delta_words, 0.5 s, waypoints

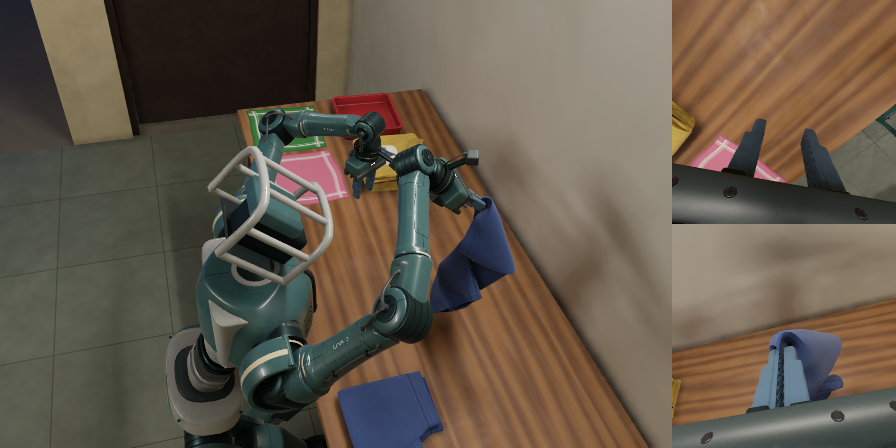R 344 919 991, 75 64 19, 24 1 -97, 3. L 128 1153 1278, 0 100 1, -71 1 -71, 38. Base. Camera 1384, 3 71 70, 100 -5 0

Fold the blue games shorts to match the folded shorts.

R right 0 tipaway 0 open 2 L right 0 B498576500
